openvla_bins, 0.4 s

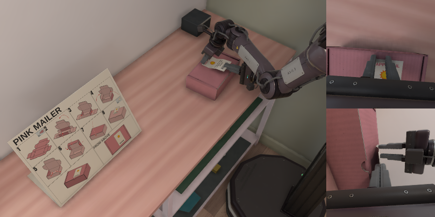R 286 -189 1439, -84 -34 42, -9 -68 -73, 0. L 192 -224 1470, -27 46 84, 56 -64 53, 20. Base. Camera 1076, 0 -64 -77

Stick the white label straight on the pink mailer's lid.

128 128 128 128 129 128 35 128 128 128 128 128 128 46 128 128 128
